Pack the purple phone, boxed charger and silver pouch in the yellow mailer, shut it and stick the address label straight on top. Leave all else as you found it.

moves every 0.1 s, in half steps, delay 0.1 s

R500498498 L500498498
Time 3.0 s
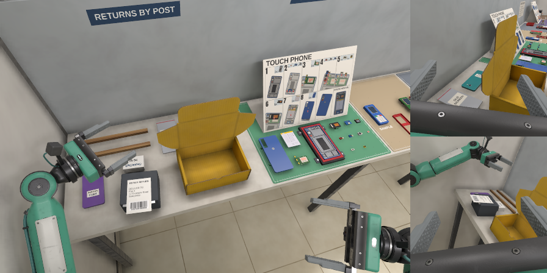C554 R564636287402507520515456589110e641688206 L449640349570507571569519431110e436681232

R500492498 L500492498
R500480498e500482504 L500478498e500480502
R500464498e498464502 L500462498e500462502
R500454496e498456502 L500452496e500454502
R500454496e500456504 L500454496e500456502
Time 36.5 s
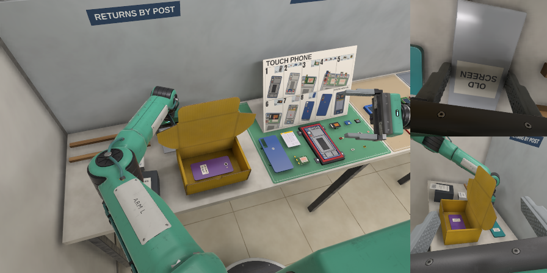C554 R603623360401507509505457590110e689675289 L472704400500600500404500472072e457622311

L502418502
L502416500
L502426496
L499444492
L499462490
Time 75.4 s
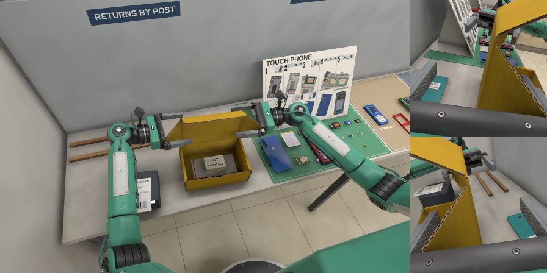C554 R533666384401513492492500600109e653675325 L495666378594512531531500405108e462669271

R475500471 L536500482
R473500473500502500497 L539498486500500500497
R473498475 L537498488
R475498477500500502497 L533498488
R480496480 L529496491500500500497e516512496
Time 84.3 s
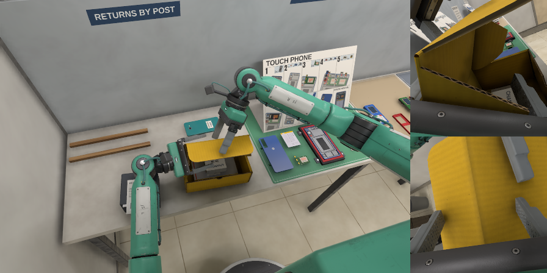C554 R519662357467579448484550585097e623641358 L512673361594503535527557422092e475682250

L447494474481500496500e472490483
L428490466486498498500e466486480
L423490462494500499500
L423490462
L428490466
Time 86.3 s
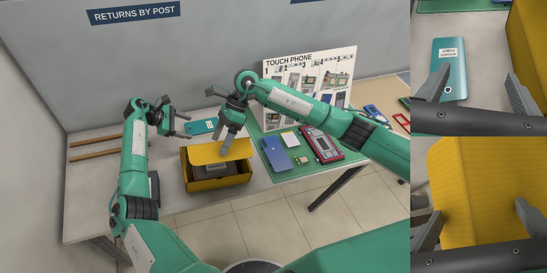C554 R519663357467578447483550585097e623641358 L500690396581559507504506400075e467653299

L557518486487504513500
L534508482
R502500496502500500496 L520506480
R503508490514500502500 L512506481500500500500
R504518483527500505490 L508504483
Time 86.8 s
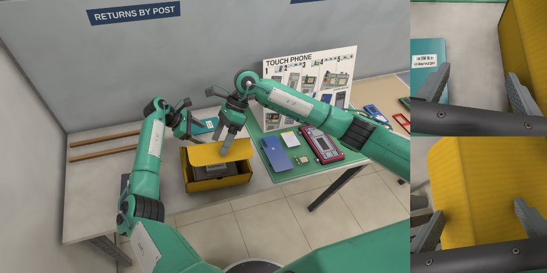C554 R519664357467580451483546587093e624641358 L509694391577564502502500400075e469656297

R506522483531500507500 L507500489
R507522487533500506489 L504498496
R505522491535500508500
R504522496535500508500
R502522498533500506500
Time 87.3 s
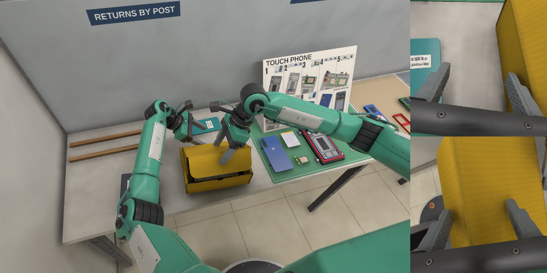C554 R520670354461590478481515597073e631643357 L509694390577564502502500400075e468657296

R502520500533500506484
R501514506531500507500
R499512508527500505500
R500514504525500505500
R502520498525500505500
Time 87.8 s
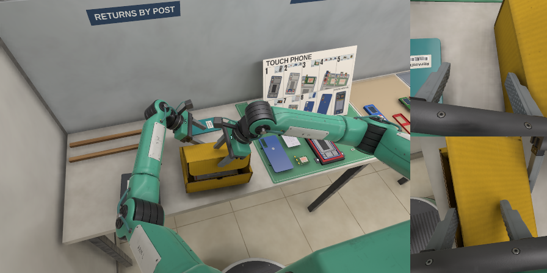C554 R520674354456590503480488597057e635644357 L509694390577564502502500400075e468657296

R503524494525502505500
R503524492527502505500
R503524492525500503500
R503522492516500502500
R505520487498500500500
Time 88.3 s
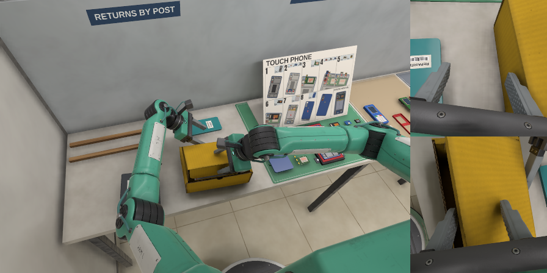C554 R521681352452585522482466592058e637647355 L509694390577564502502500400075e468657296

R506520483479500494527
R506520479467500492500
R505516477465500492500
R506514479465500492500
R504514481469500493500
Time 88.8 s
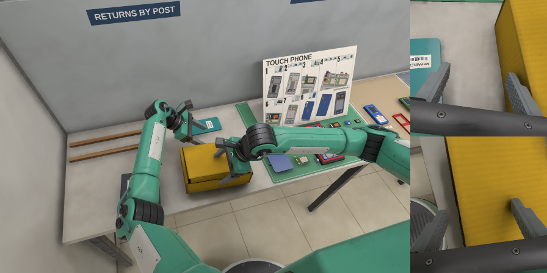C554 R522685347458590497480494598085e637649353 L509694390577564502502500400075e468657296

R503508490481500496500
hold
hold
R502502496498500498505
R501504494
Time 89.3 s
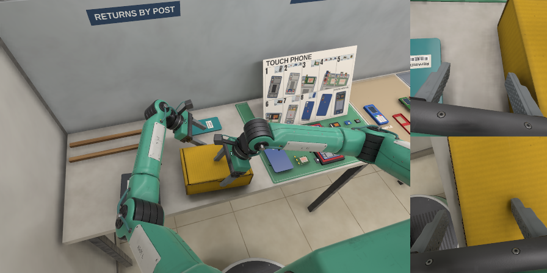C554 R522686346459591493480499598090e636650353 L509694390577564502502500400075e468657296

R499508494
R497510492
R495508491
R495506491
R495510491
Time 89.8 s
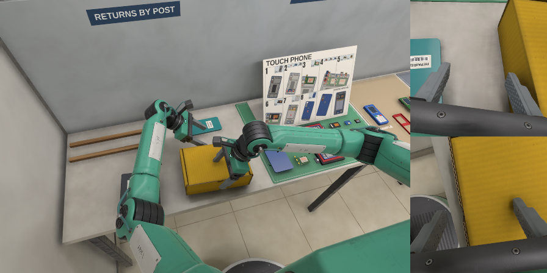C554 R521687345459591494481498598091e635650353 L510694390577564502502500400075e468657296

R502498500498500500500
hold
hold
hold
hold
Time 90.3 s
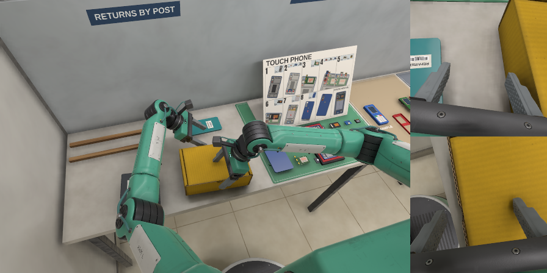C554 R521687345459591493481499598090e636650353 L509694390577564502502500400075e468657296

R502500498
R502494498498500500500 L500490502500500500460
R504472500 L499464512500500500460
R513452507498500500460 L498436522498496500460
R536450520498500502460 L497414525492490501500
R560456535498500504460 L498400516486486500500
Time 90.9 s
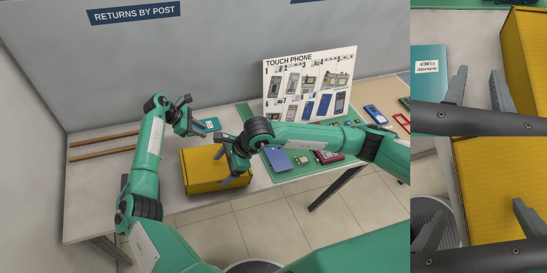C554 R523680346458591492481500598069e639647355 L509685394577564503504499400022e467652300

R575460544499500506460 L506396495477478496500
R582464547499500508460 L511410471471470495500e480500482
R582464547499500506480 L510432445469464493500e475522455
R577468544497500506500 L508458425467460490500
R563472537 L504482413464460484500
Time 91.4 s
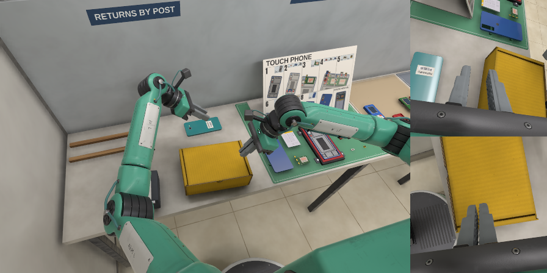C554 R544670359453588491481500598004e662641355 L510662387578562508530474408022e459653291

R548480529498500502500 L500498407466460482500
R524490513 L493508404468460479500
R506498503 L485516403467460478500e479542382
L479520404471460475500
R500498498 L474522408473462475500
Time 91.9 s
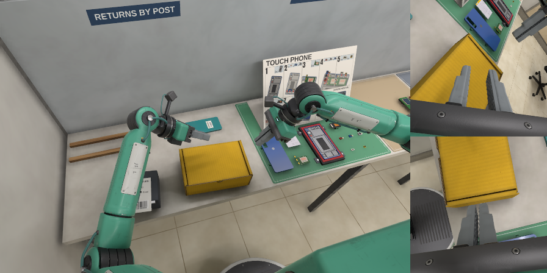C554 R552667364451587489481501598004e668639354 L508663362582552521553442439022e451664259

L468522409475462473500
L462520412479462472500
L456518412481462472500e510502358
L450518415483464472500e523498365
L444516416485466470500e532492370
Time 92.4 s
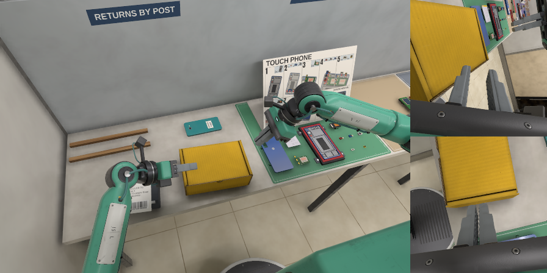C554 R552667364451587489481501598004e668639354 L497668338582538543551418474022e451665219

L439512418488466469500e540490377
L437510423491466471500e552492390
L433510425491466471500e561494401
L429506427495466470500
L428506432497468470500
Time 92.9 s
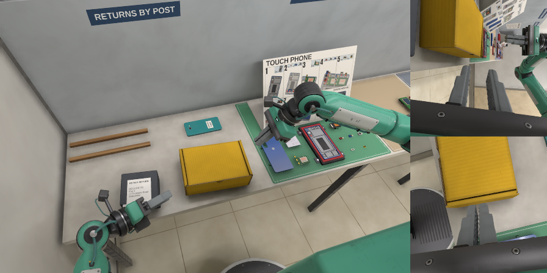C554 R552667364451587489481501598004e668639354 L478671316573521566530405497022e466662188

L425510440499468470500
L429514456501468470500
L446520482501472474500
L466522504502480482500
L487512508503490490500
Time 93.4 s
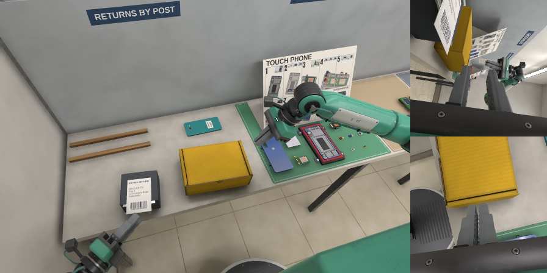C554 R552667364451587489481501598004e668639354 L460675305555505584504400503022e480665180

hold
hold
hold
L502500498
hold
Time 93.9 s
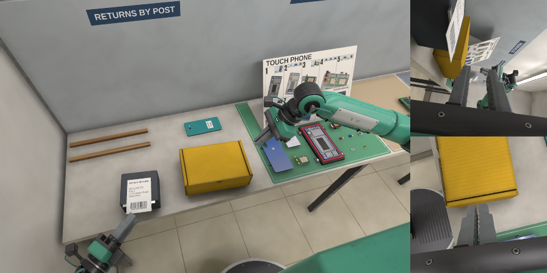C554 R552667364451587489481501598004e668639354 L459676306552502585501400502022e481666181

hold
R504498500
hold
hold
L502522500
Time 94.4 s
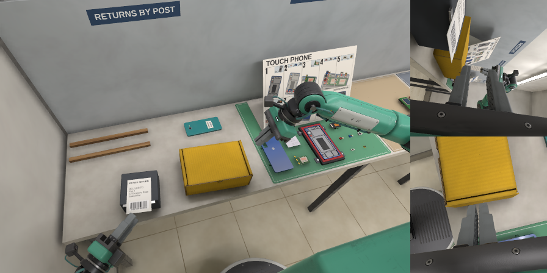C554 R552667364451587489481501598004e668639354 L459676306552503585501400502022e481666181

L502544504
L501548510500502500500
L500542514
L498526520
L499510524
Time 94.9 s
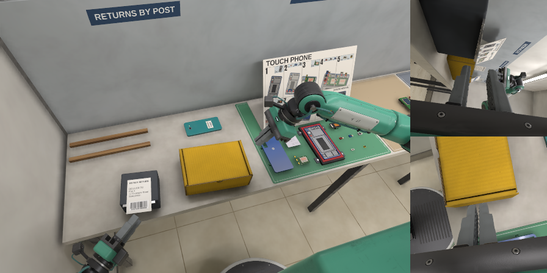C554 R552667364451587489481501598004e668639354 L459687309553502585501400502022e481670187

L499500524
L498498520
L499498512
hold
hold
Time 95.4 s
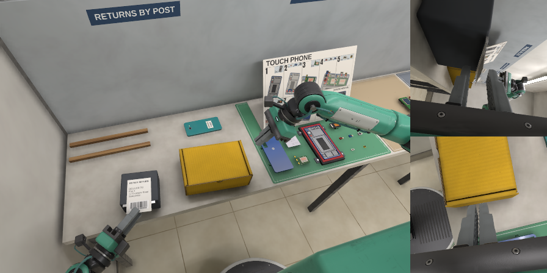C554 R552667364451587489481501598004e668639354 L458688314553503585501400502022e479671190

L502496498500500502478
hold
hold
hold
hold
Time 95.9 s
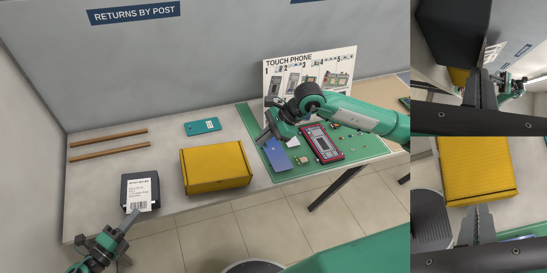C554 R552667364451587489481501598004e668639354 L458687314553502585501400502000e479671190

hold
L502482498e498500498
L502464498
R502498498 L502452498
L502446498
L513446505500500500500
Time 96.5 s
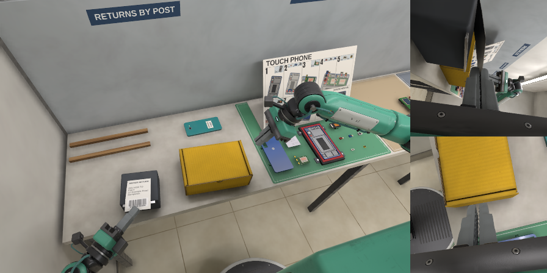C554 R552667364451587489481501598004e668639354 L458678314553503585502400503000e477669188

L528452515
L554468530
L577486544500498500500
L590494550500496500500e520522518
L596496552
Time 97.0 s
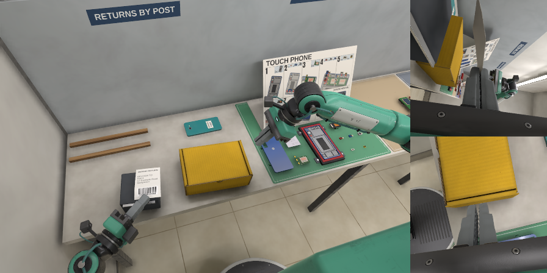C554 R552667364451587489481501598004e668639354 L471671322552503585502400503000e478670189

L596498552502498500500
L594498552500498500500
L597498554500498500500
L597498554500498500500e509524543
L594500552500496500500e512526549
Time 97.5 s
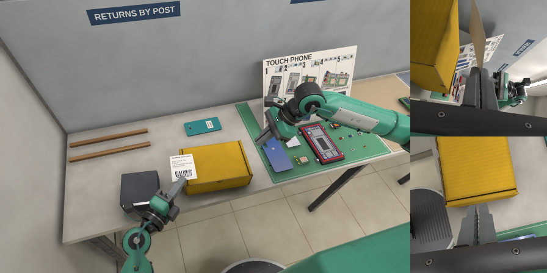C554 R552667364451587489481501598004e668639354 L498671337550503586501400502000e481677198

L592500550e510526551
L582498545e516526551
L564498535
L538500518
hold
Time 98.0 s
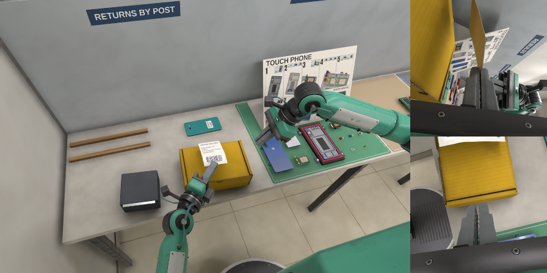C554 R553667364451587489481501598004e668639354 L519671349549502587501400502000e485683209

hold
L500500498500498502500
hold
L500498498500500500500
L500498498
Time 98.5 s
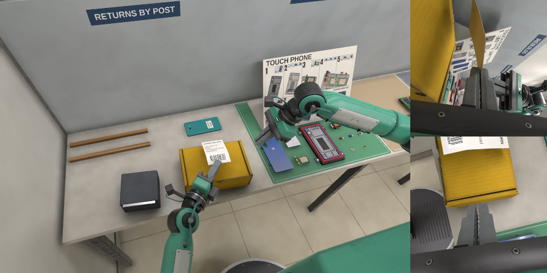C554 R553667364451587489481501598004e668639354 L520671349548503588502400502000e486683209

R496500498 L500500498
R474506501 L499516494496502498500
R446512504 L497530490492504499500
R420518507 L497530490492502499500
R408520508 L499524494494500499500
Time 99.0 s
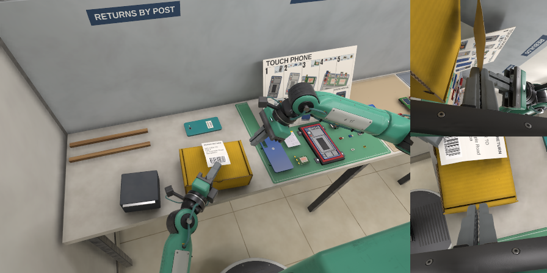C554 R544669365451587489481502598004e658641356 L519676348550506587501400506000e485682208

R406522507 L501520494492500499500
R414526506 L501516492490500497500
R432532500502500502500 L503516492486500498500
R449538496 L503516494484500498500
R463542494 L504510496
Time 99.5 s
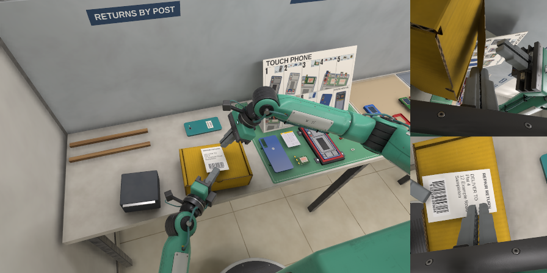C554 R520679367451587489480501598004e637644357 L519682346550515585498402519000e485682207

R473540493
R483530494
R494518497
R500514498
R502512500 L502496500500500500512
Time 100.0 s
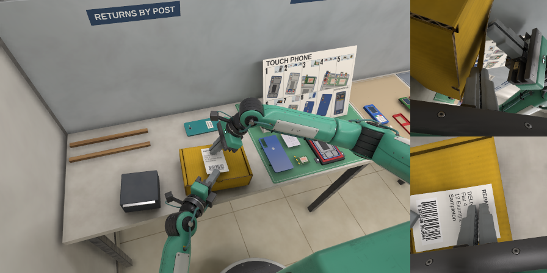C554 R516686366451587490481501598003e633647355 L519682346550516585498402519000e485682207

L502494498
R502512500 L502490496
L502490486
L505494473
L508496465
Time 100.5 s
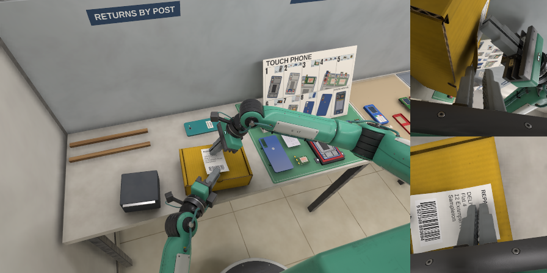C554 R516686366450586490481500598003e634647355 L520681344550516585498402520012e485681204

L509494459502500500500e494482460
L512486446506500501500
L513482434508500501500
L513480438508500501500
R502508498 L513484450506500501500
